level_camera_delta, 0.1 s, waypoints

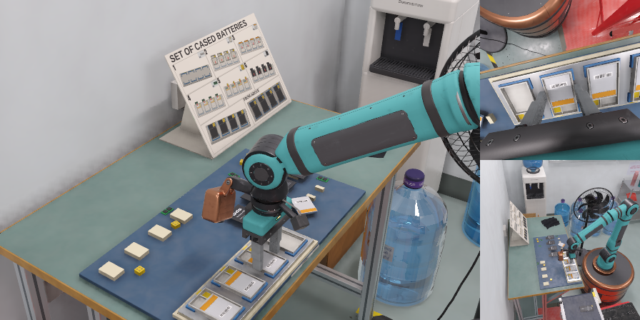R 56 815 941, 0 100 -1, -56 -1 -83, 53. Camera 863, 0 53 85, 100 0 0

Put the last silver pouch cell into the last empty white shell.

R500494501500499500500
